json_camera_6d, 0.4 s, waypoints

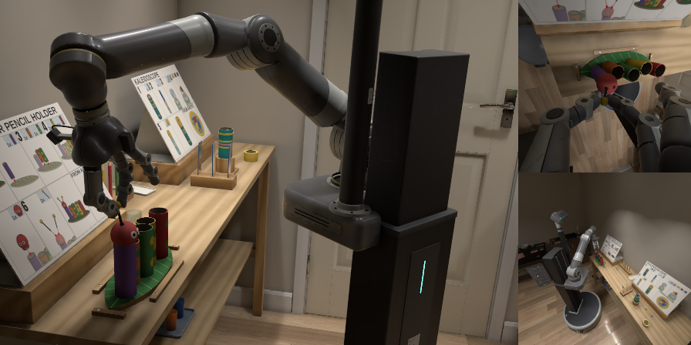R -270 55 1109, 10 84 53, 32 -53 78, 11, tips 0 -19 176, 30 94 177, 0 15 178, -30 94 176. Base. Camera 612, 4 -95 -29
{"arm": {"position": [-0.270, 0.055, 1.109], "rotation": [-0.941, -0.097, 0.323, 0.323, -0.531, 0.783], "gripper": 0.011, "thumb": [0.000, -0.019, 0.176], "index": [0.030, 0.094, 0.177], "middle": [0.000, 0.015, 0.178], "ring": [-0.030, 0.094, 0.176]}, "base": [0.000, 0.000, 0.000]}

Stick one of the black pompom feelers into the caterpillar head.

{"arm": {"position": [-0.270, 0.057, 1.111], "rotation": [-0.941, -0.097, 0.323, 0.324, -0.531, 0.783], "gripper": 0.000, "thumb": [0.000, -0.014, 0.174], "index": [0.030, 0.094, 0.177], "middle": [0.000, 0.007, 0.175], "ring": [-0.030, 0.094, 0.176]}, "base": [0.000, 0.000, 0.000]}
